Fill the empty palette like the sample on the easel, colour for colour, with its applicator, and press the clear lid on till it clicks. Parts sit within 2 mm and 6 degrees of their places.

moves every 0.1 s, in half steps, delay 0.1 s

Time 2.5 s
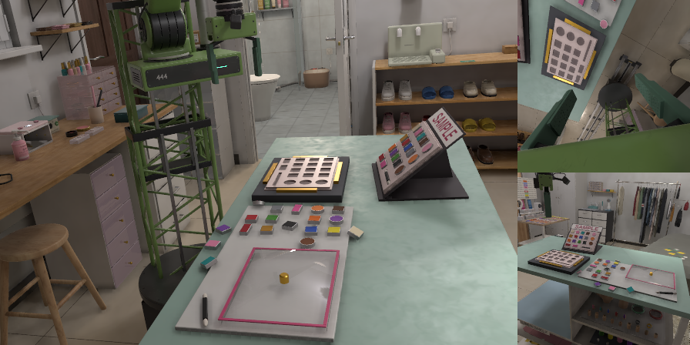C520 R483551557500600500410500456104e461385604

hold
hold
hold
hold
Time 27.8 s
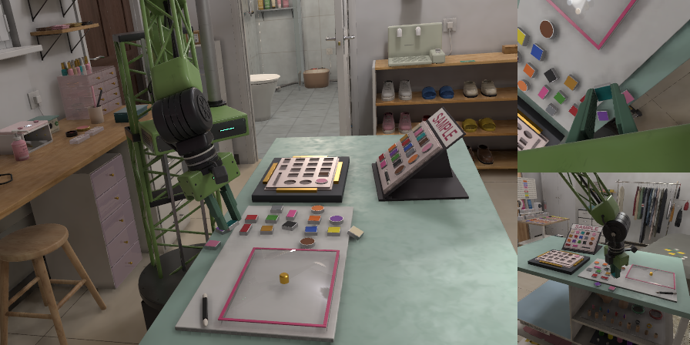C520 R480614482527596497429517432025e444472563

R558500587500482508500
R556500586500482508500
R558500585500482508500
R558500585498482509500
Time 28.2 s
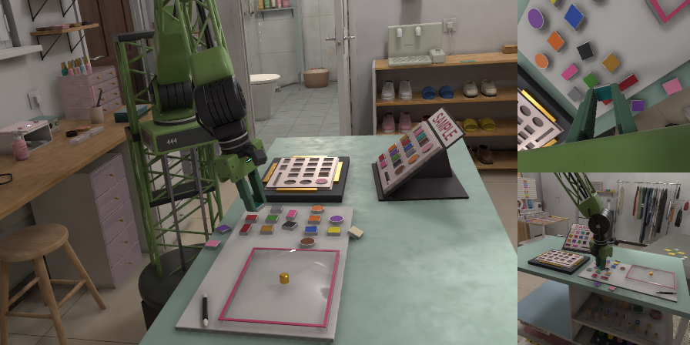C520 R492614501521598499438512423025e455465572

R558500585498482509500
R558500585500482506500
R558500585500482508500
R557500584500482508500
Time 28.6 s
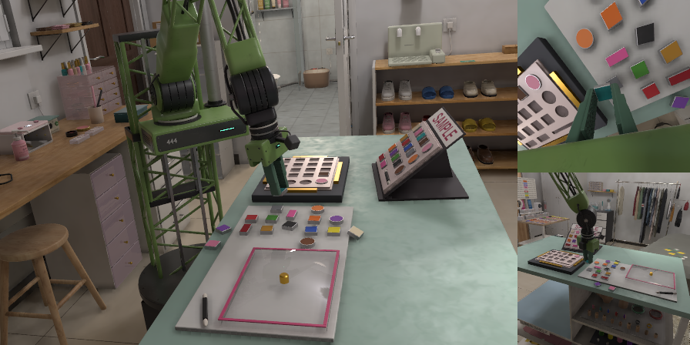C520 R505614520515599500449508415025e466459582

R558500585498482509500
R556500586498482509500
R558500585500482508500
R557502584500482508500
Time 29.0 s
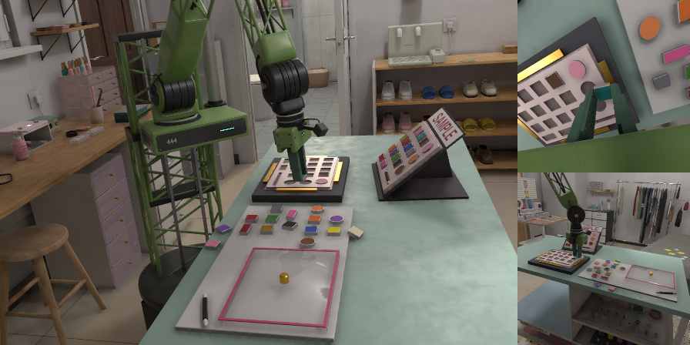C520 R517614536509600500459504409025e478455592

R557502584498482507500
R554502580498482507500
R548504572500484506500
R535508550499490504500
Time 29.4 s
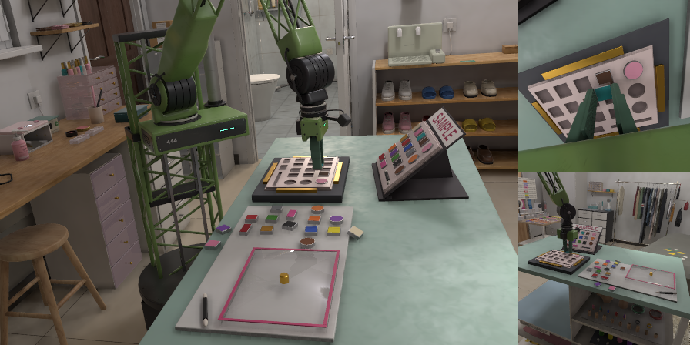C520 R531615556502600500473500404025e489453603

R521512529501494504500
R510508514501496502500
R503502503500498500500
hold
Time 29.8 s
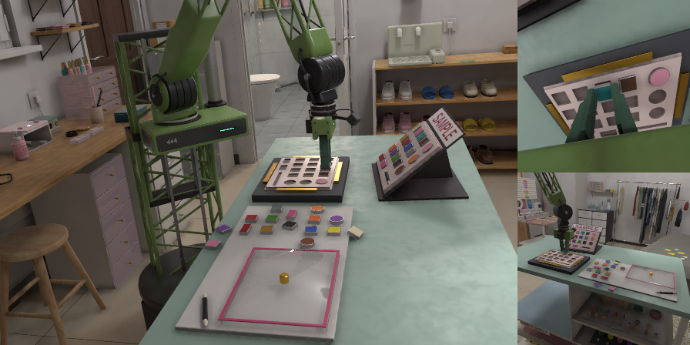C520 R535616562500600500478500402025e495454607

hold
R500508500
R499514498
R499514498
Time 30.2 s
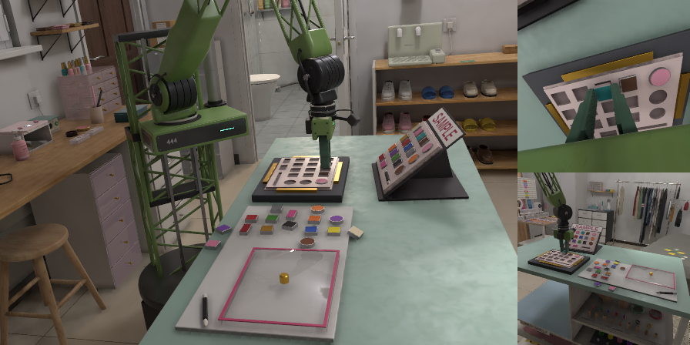C520 R535617562500600500478500402025e495454606

R500510500
R500510500
R499510498
R500504500
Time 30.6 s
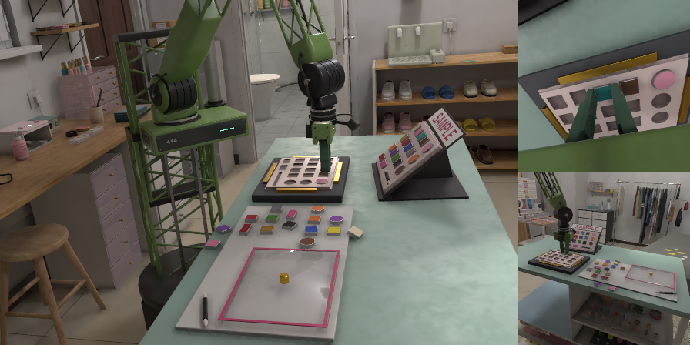C520 R535619562500600500478500402025e497456605

R500504500500500500500
hold
hold
R500504500500500500510
R500504500500500500505
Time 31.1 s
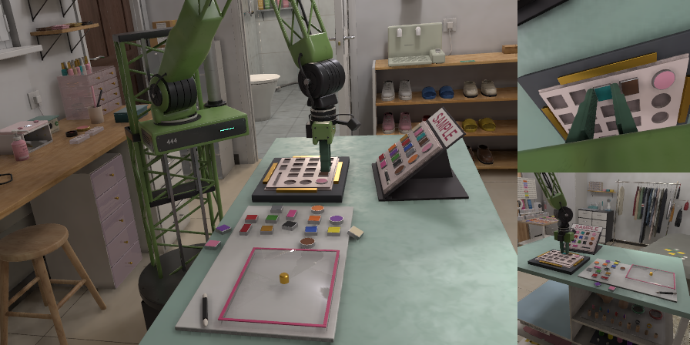C520 R535620562500600500478500402025e497456605

hold
hold
R499496498
R499484498
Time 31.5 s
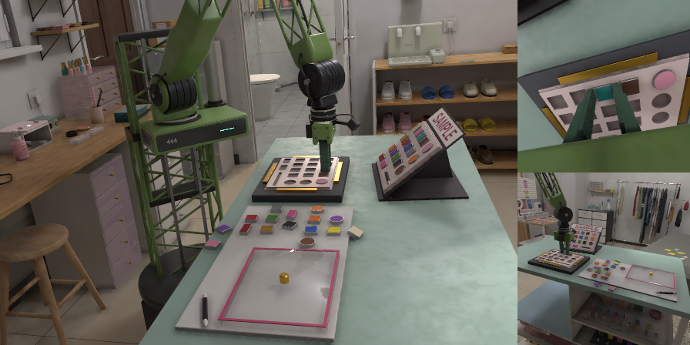C520 R535620562500600500478500402029e497456605

R487478485500502500500
R468480461
R448488436500502500500
R436494423500504500500
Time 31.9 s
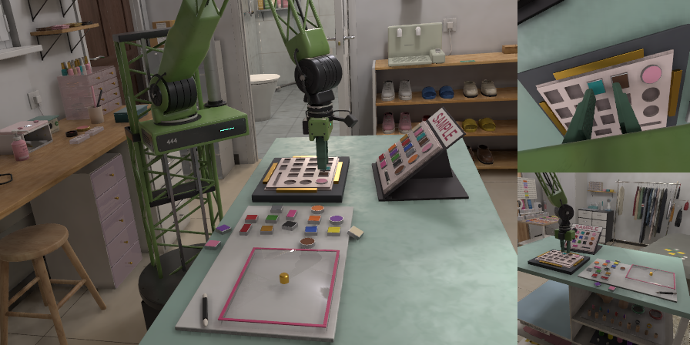C520 R531616558500600500477500403030e493454604

R431498418500504500500
R431500418500504500500
R431500418500504500500
R431500418500504500500
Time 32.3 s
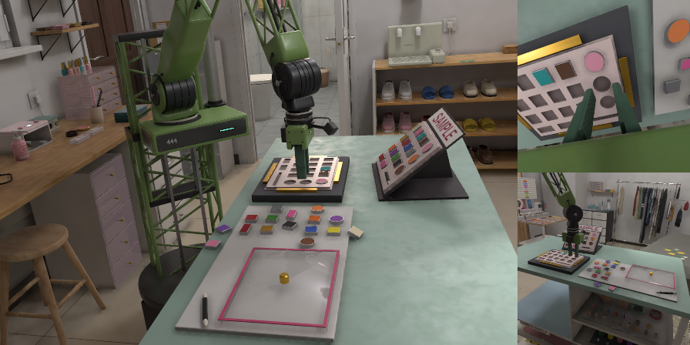C520 R517615540500600500474500403030e482456594

R430500416498504501500
R430500416498504501500
R431500418
R431502418500504500500
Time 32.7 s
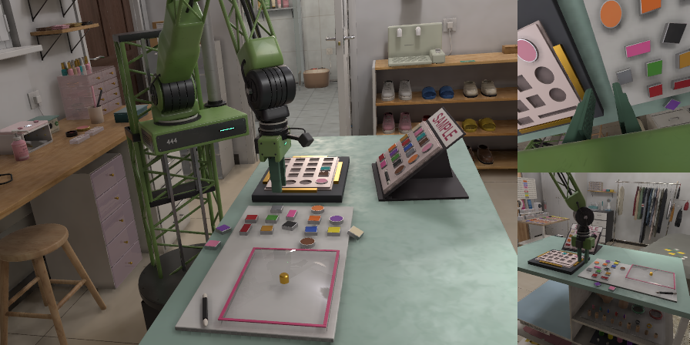C520 R501615522500600500471500404030e471459584

R431502418
R430500416498504501500
R429500418498504501500
R431500418498504501500
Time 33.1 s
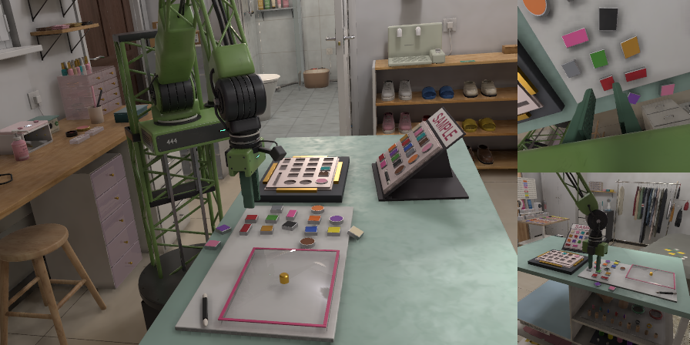C520 R485615504500600500469501405030e460464574

R433502419500504500500
R437508424500504500500
R449516440
R471522465498502501500
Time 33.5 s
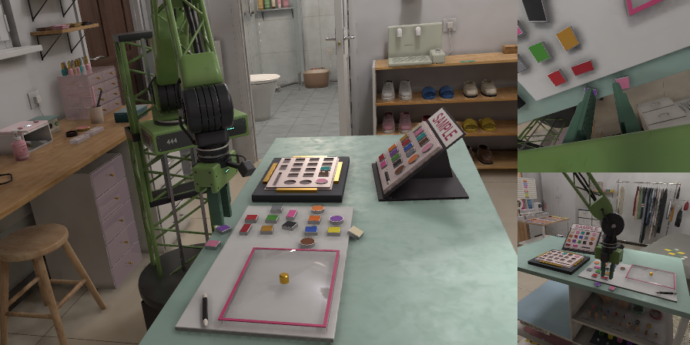C520 R470616486501600501466501406030e450471565

R487520485
R496510495
hold
hold
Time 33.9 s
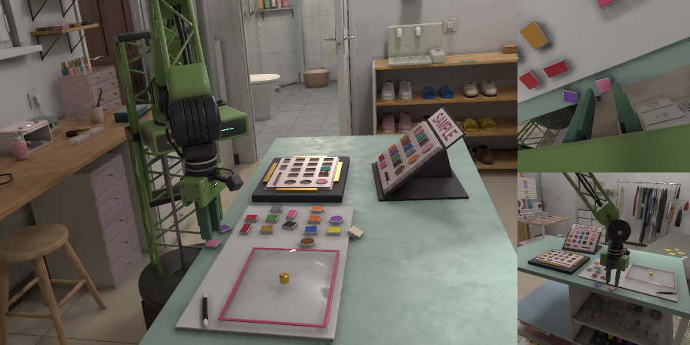C520 R466619481500600500465500406030e447475562

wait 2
R498514499501500502505
R498530499501502502500
R499532498
R500522500
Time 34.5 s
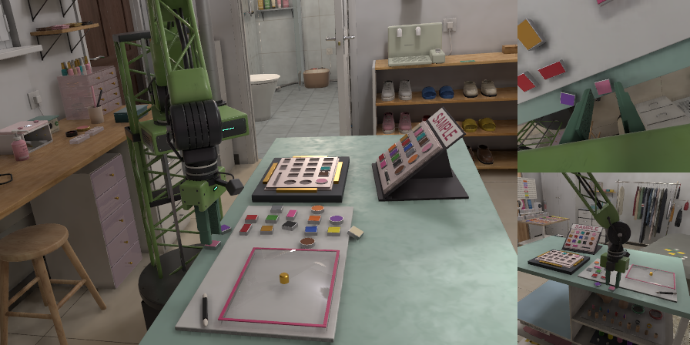C520 R466623481500600500465500406035e448477560

R500510500
hold
hold
R500500500500500500465
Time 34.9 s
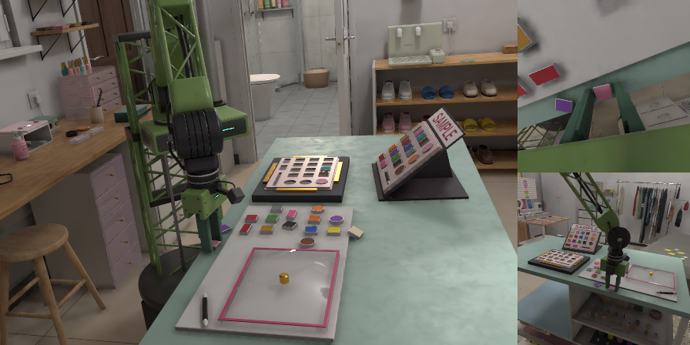C520 R466626481500600500465500407035e448479559

R500500500
hold
hold
hold
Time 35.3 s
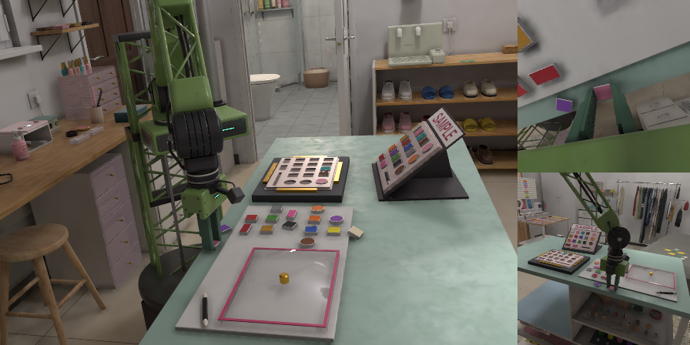C520 R466626481499600500464500407025e448479559

hold
R500498500
R500486500
R503470503
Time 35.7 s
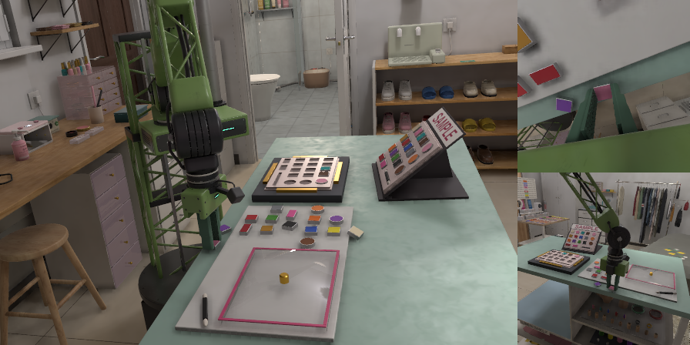C520 R466625481499600500464500407025e448478559

R514454521500498500500
R530450541
R549462563500496500500
R559480577
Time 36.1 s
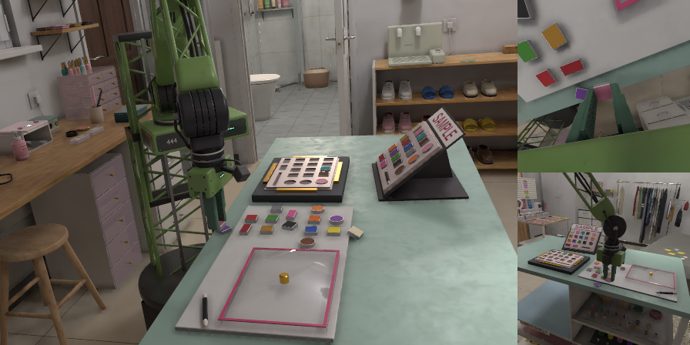C520 R471616487500600500466499406025e449471565

R565494583502496499500
R564498586502496499500
R566498585
R566498585500496500500
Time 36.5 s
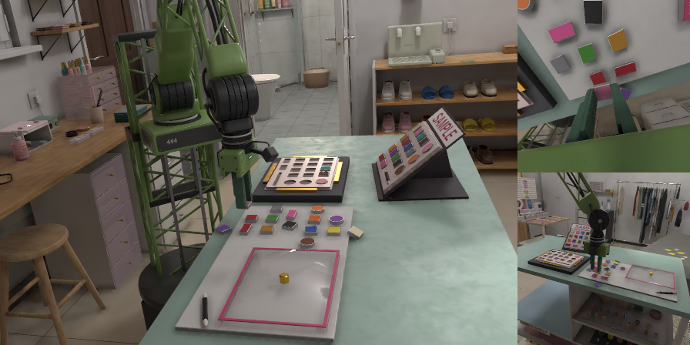C520 R485614506500600500468500405025e458463575

R566500585
R564500586502496499500
R564500586502496499500
R565500583500496500500
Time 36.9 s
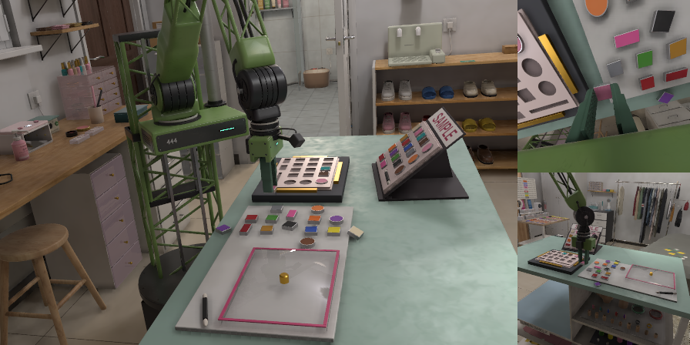C520 R500614525500600500471500404025e469458584

R566498585500496500500
R564498586502496499500
R564500586
R565500583502496499500
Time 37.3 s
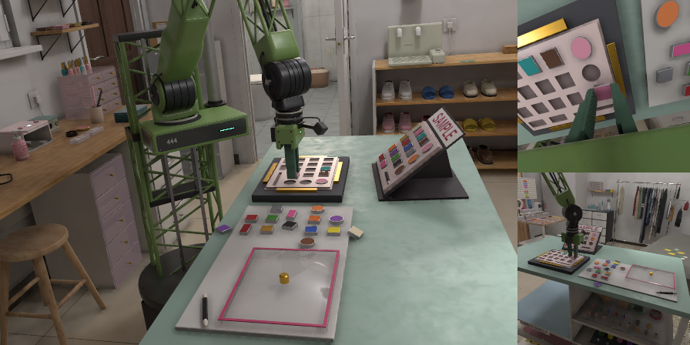C520 R514614543500600500474500404025e479454595

R566500585
R565502583500496500500
R560504580
R554504572499498498500
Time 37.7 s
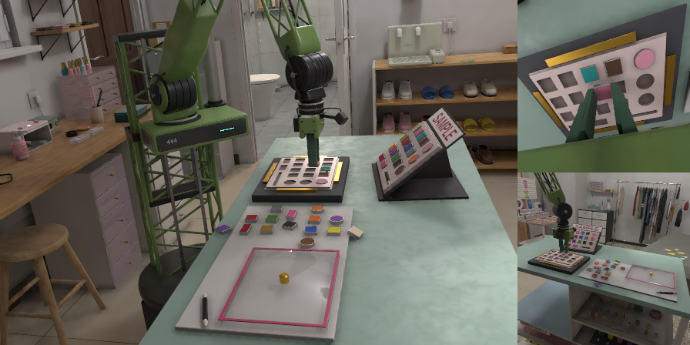C520 R529614562499600500476499403025e490451605

R540508553501498498500
R525512530502498499500
R512510511
hold
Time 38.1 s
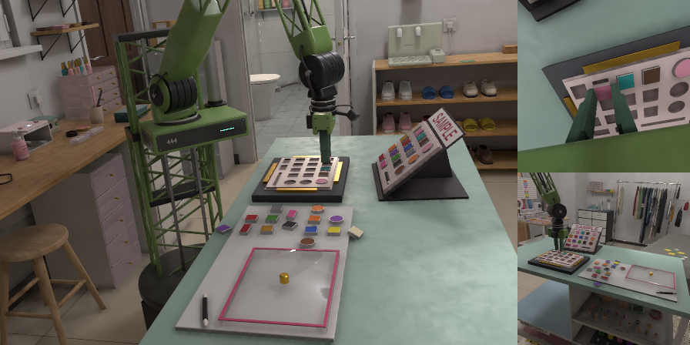C520 R536616572500600500478500403025e497452612

hold
R500500500
hold
R501506502
R501512502
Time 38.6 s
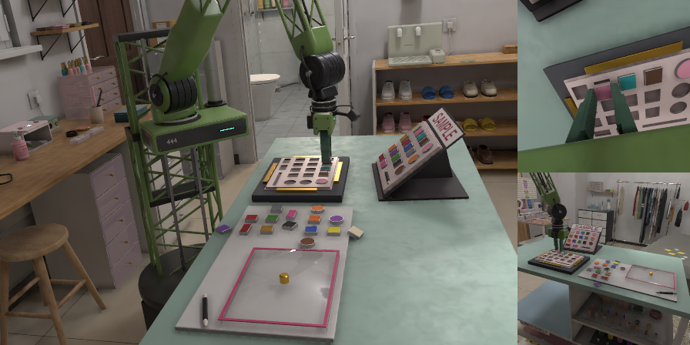C520 R536616572500600500478500403025e498452612

R500514500
R500510500
R500508500
R500508500
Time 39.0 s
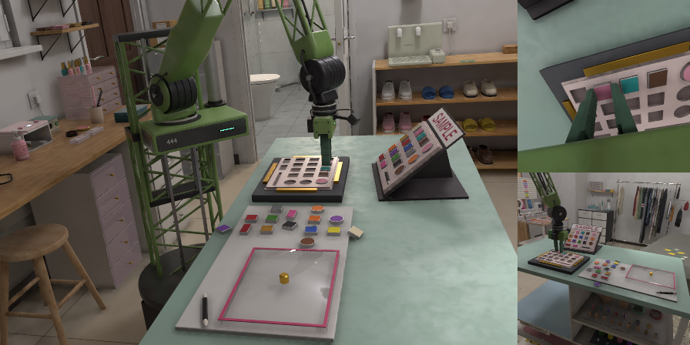C520 R536619572500600500478500403025e499453611

hold
hold
hold
R500502500500498500510
R500502500500498500505
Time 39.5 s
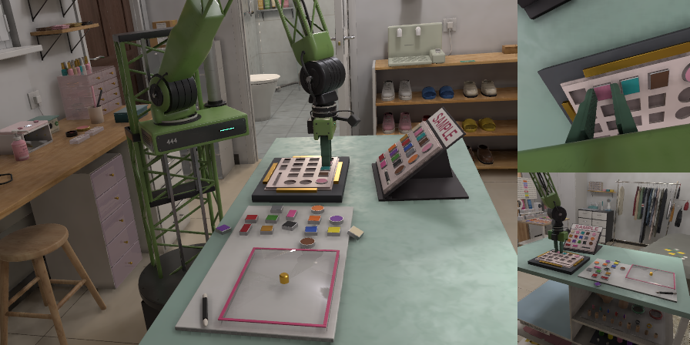C520 R536620572500600500478500403025e499454610

hold
hold
R500496500
R500484500
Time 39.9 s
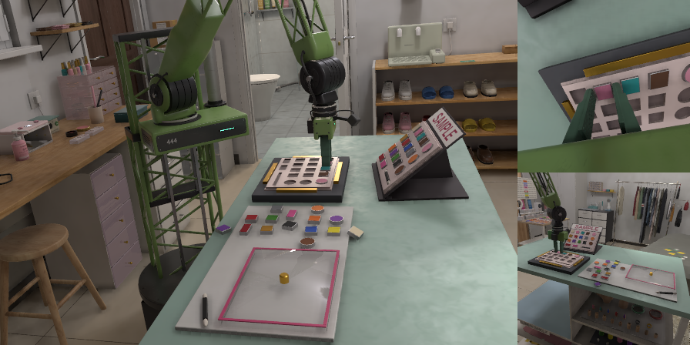C520 R536620572500600500478500402029e499454610

R501476483501502502500
R503478453502506506500
R504490426505508509500
R503496410505510511500
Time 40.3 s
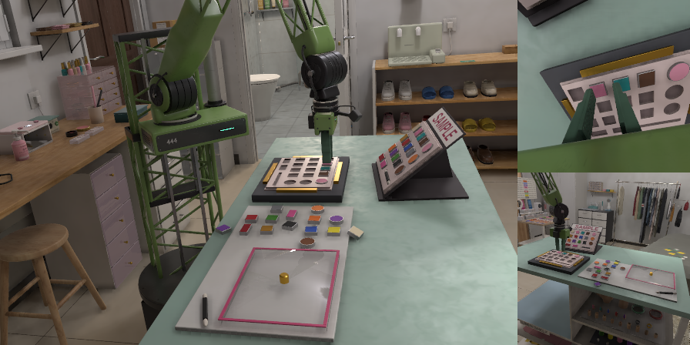C520 R537615568498600501476500403030e497453610

R504498403505510511500
R505502403505510511500
R506502405503510512500
R506500405503510512500
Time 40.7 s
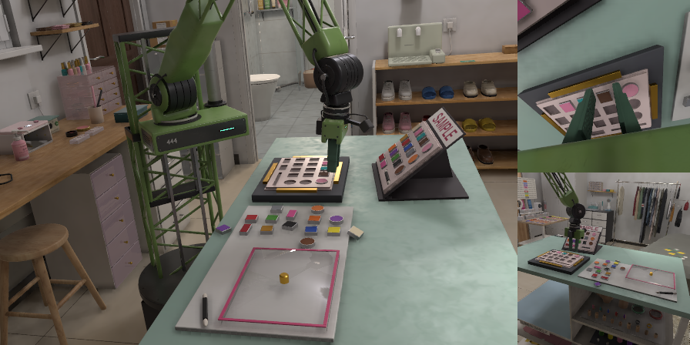C520 R537615547490599506469503405030e497462598

R506500405505510511500
R507500402505510511500
R508502404504510513500
R506500405504510513500
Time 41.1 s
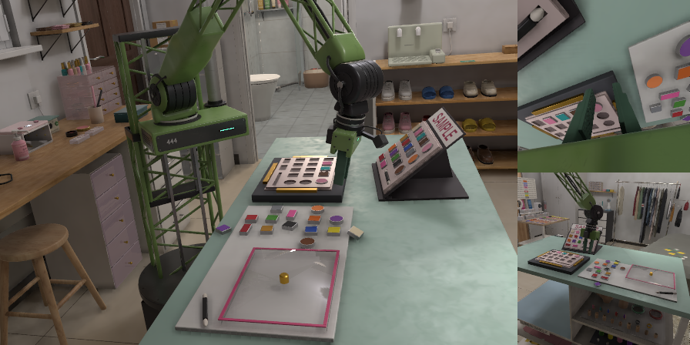C520 R539615526482598511461503408030e499474586

R506500405503508512500
R505500403503508512500
R508502404505510511500
R508504404505510511500
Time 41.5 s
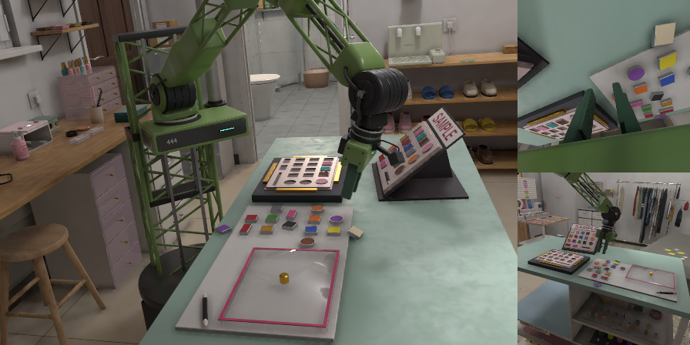C520 R540614504474595516455503411030e501491574

R505504407503510512500
R504508413503508512500
R504516434503506510500
R498524463502506506500
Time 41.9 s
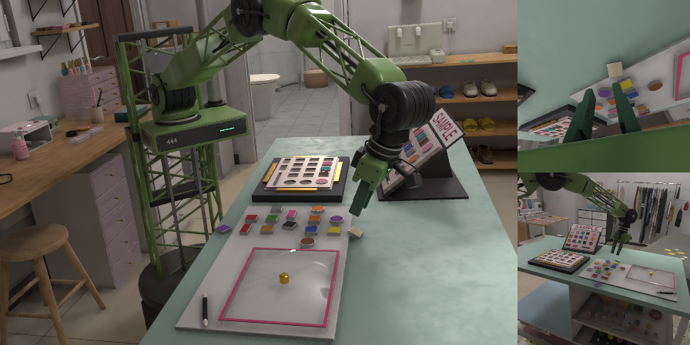C520 R541614484467592522448502415030e503515561

R496520487501504504500
hold
R500504500
hold
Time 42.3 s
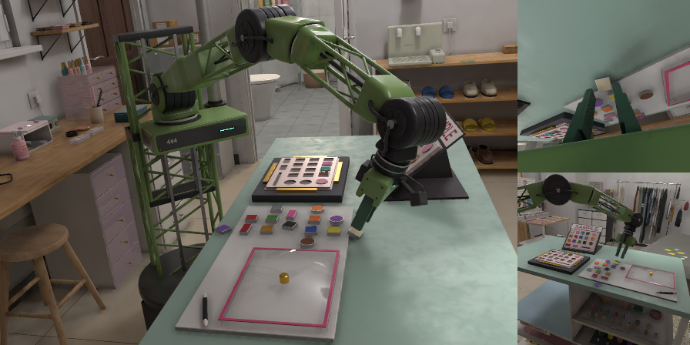C520 R541619479465590525445502416030e504526557

hold
R494516502497498497500
R489528505495498495500
R489526505
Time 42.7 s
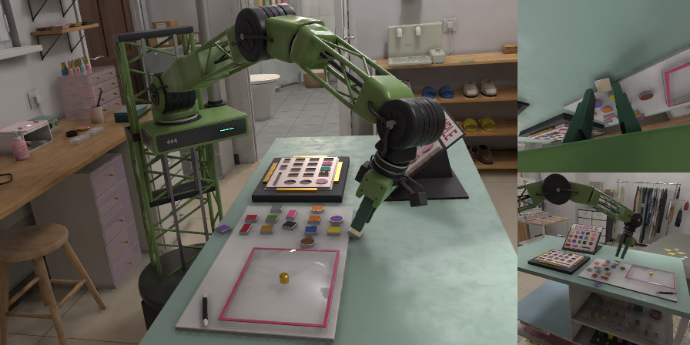C520 R540620479466591523446501416030e504525557

R493522504
R496512501
hold
hold
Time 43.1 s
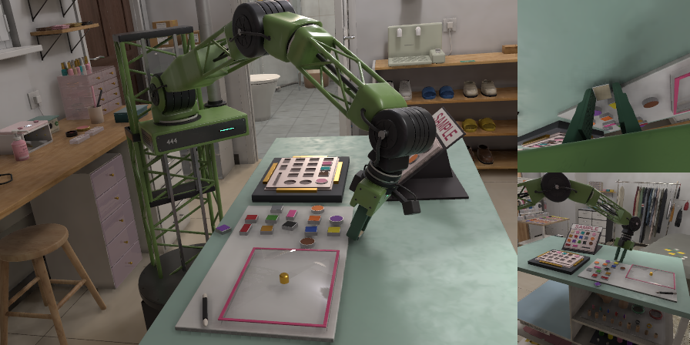C520 R538624480467592522446501416030e503523557

R501500502500500500470
hold
R500500500
hold
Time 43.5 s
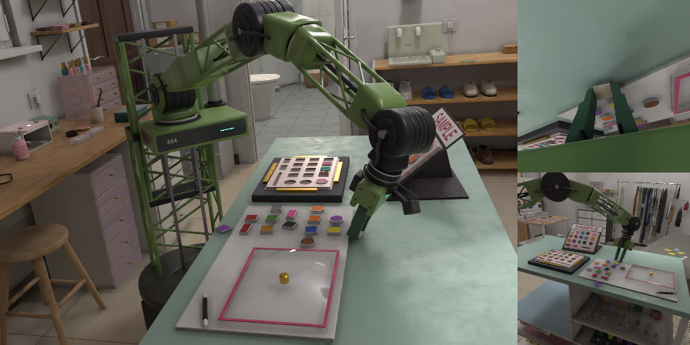C520 R538624480467592522446500416026e503523557

hold
hold
R502498499
R505486496
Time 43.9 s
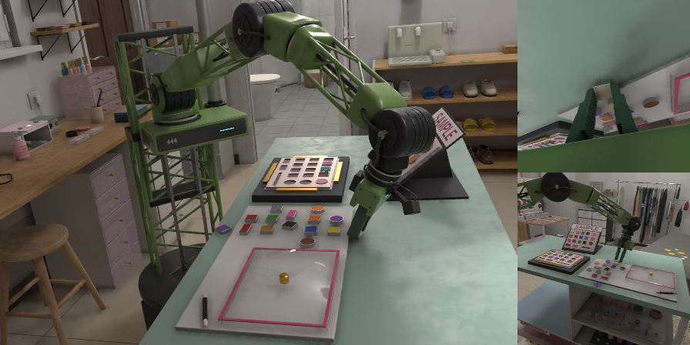C520 R538624480467592522446501416025e503523557

R508472498
R506458521499498496500
R504452549498494492500
R501460577495492491500
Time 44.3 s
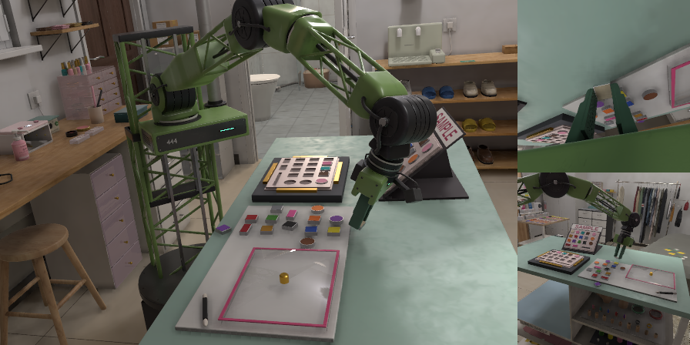C520 R540618483468592521447501415025e503518559

R502482593495490489500
R501494604497490488500
R497496605497490488500
R497500605497490488500
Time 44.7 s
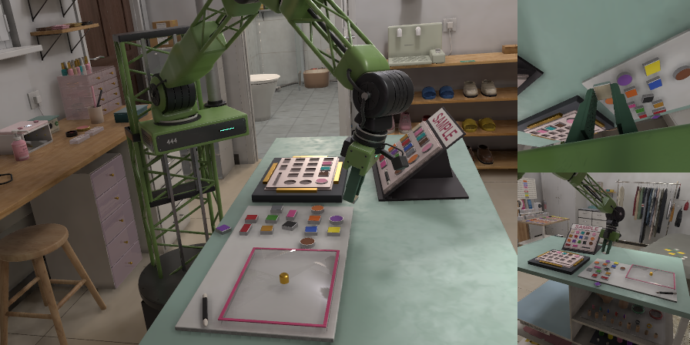C520 R540614504474595515454502411025e501493572

R497498607497492488500
R499498606497492488500
R497498605497490490500
R497498607495490491500
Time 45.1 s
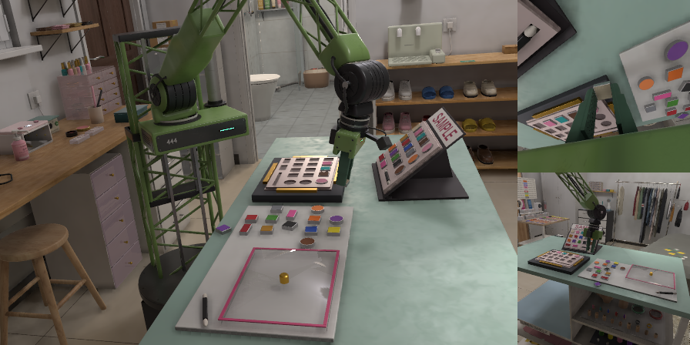C520 R539614527482598510461502408025e499475586

R497498607495490489500
R499500606497490488500
R499500606497490488500
R497500607497490488500
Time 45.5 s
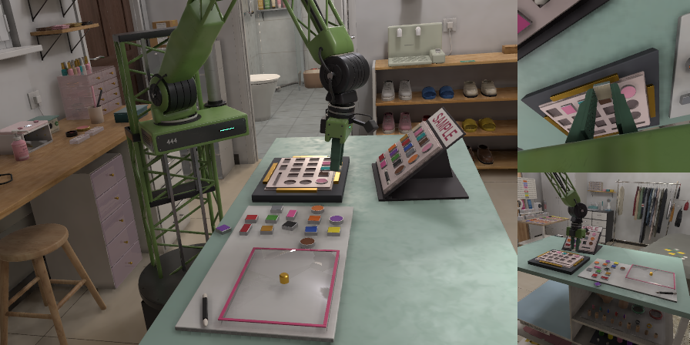C520 R539614551489599505468501405025e499462600

R497500605497490490500
R498502601497492490500
R499504592497492490500
R498506567498494492500
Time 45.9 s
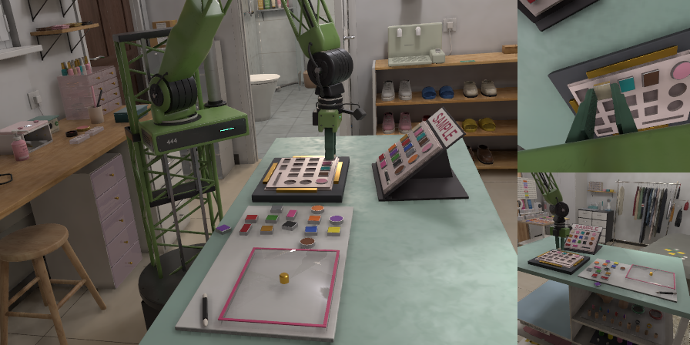C520 R539615574497600501475500403025e499452613

R499514542499496496500
R499510519
R500502506501498498500
hold
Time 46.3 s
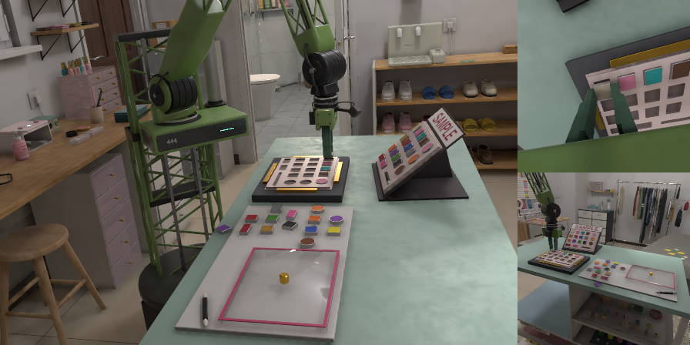C520 R539616582500600500478500403025e500450618

R499500498500500500500
hold
R500500500
hold
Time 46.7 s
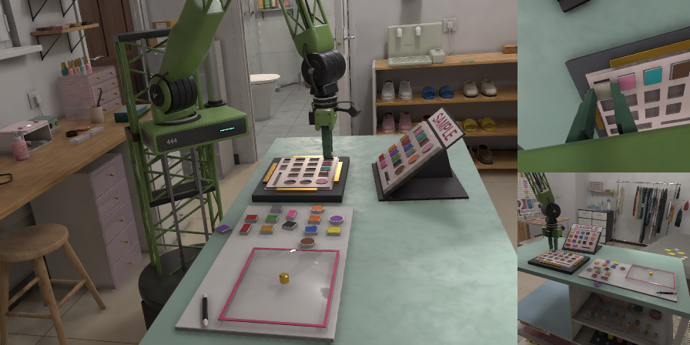C520 R538616582500600500478500402025e500450617

R500506500
R498512501
R501512502
R501510502
R500510500
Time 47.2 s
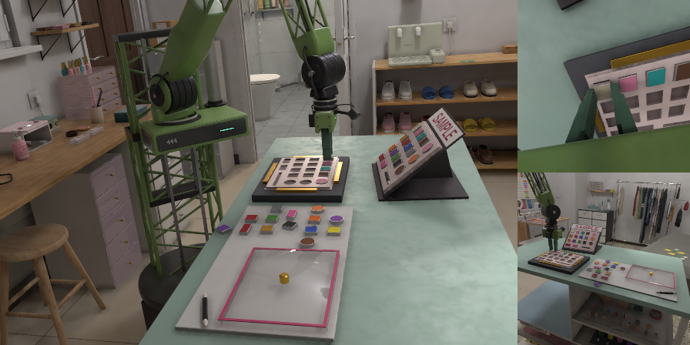C520 R538618582500600500478500402025e501451617

R499508498
R500508500
hold
hold
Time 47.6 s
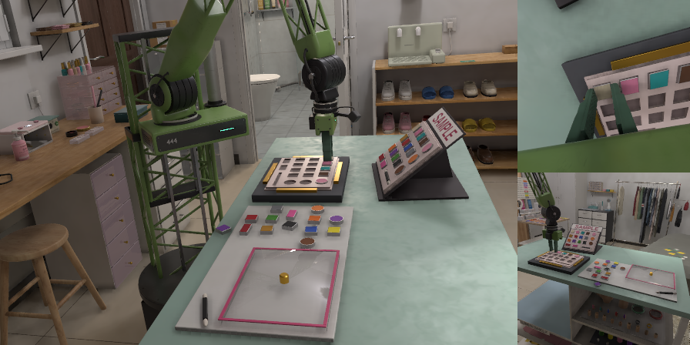C520 R538620582500600500478500402025e502452616

R500500500500500500510
R500500500500500500505
hold
hold
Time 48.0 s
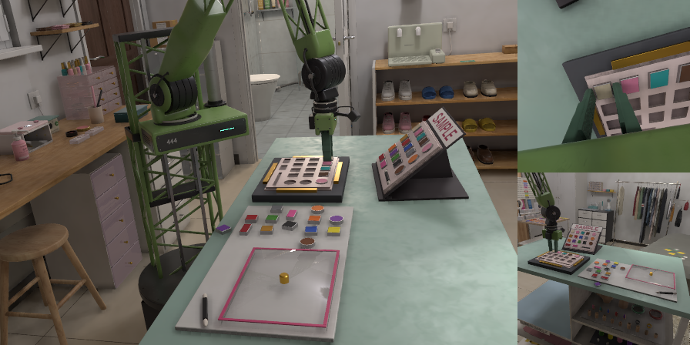C520 R538619582500600500478500402030e502452616

hold
R500490500
R499478496
R494476473
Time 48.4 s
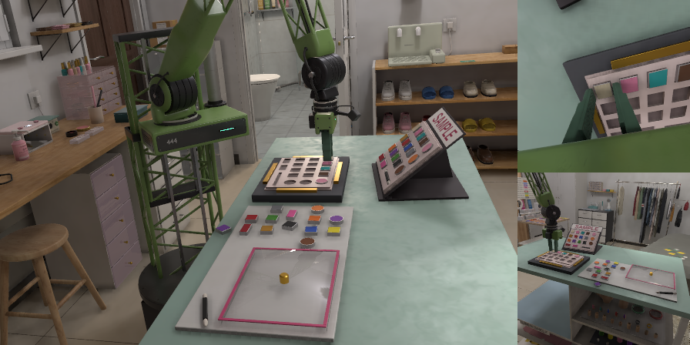C520 R538618582500600500478500402030e501451616

R489484441
R485494419
R482496409
R481498405
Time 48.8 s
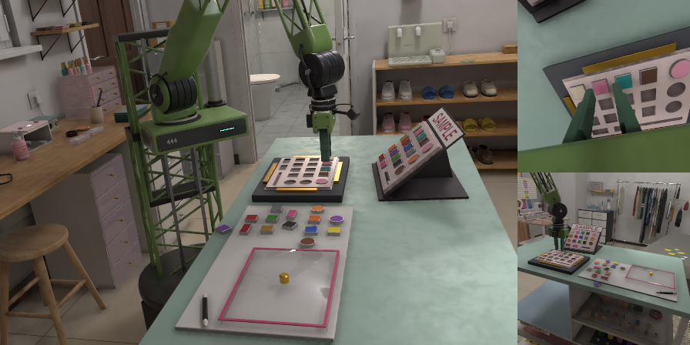C520 R536615568500600500478500402030e497451612

R481500404
R481500404
R481500404
R481500405
